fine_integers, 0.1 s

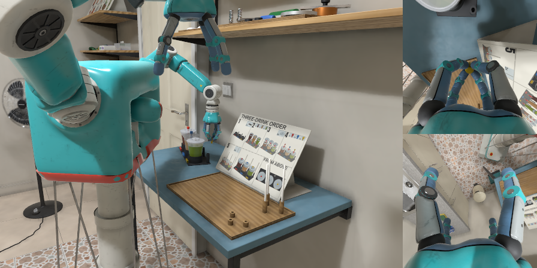R 301 -348 527, 0 0 -100, 54 84 0, 126, tips 0 -73 123, 72 0 123, 0 72 123, -72 0 123. L 285 517 163, 0 0 -100, 43 90 0, 10, tips 0 12 122, 12 0 122, 0 -12 122, -12 0 122. Base. Camera 374 -874 549, -10 96 -25, 99 10 0
30140,-34813,52691,8815,30119,-36,12610,0,-7256,12322,7238,0,12328,0,7239,12327,-7240,0,12327,28474,51733,16308,-6856,-30635,62,1048,0,1155,12233,1220,0,12193,0,-1233,12234,-1167,0,12230,0,0,0

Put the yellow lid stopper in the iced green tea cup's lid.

30145,-34817,52702,8814,30114,-34,12610,0,-7253,12323,7235,0,12329,0,7235,12329,-7235,0,12329,25364,56174,17293,-6717,-30642,-70,0,0,437,11832,125,0,11599,0,60,11548,29,0,11625,-4,10,-1
